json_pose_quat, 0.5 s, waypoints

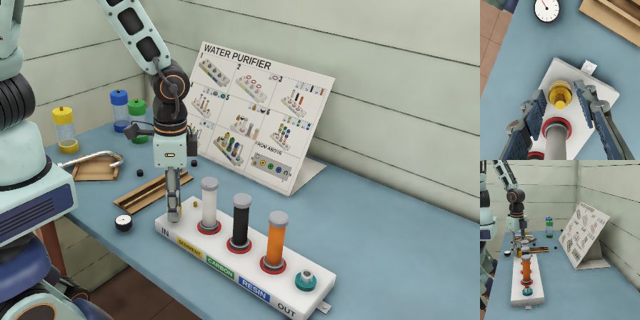R 245 -229 916, 0 0 -100, 73 69 0, 44. Base. Camera -239 -770 1471, 68 52 -52, 63 -78 4
{"arm": {"position": [0.245, -0.229, 0.916], "rotation": [0.002, -0.395, -0.918, 0.000], "gripper": 0.044}, "base": [0.000, 0.000, 0.000]}

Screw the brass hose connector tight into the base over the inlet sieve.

{"arm": {"position": [0.246, -0.229, 0.916], "rotation": [0.002, -0.376, -0.927, 0.000], "gripper": 0.020}}
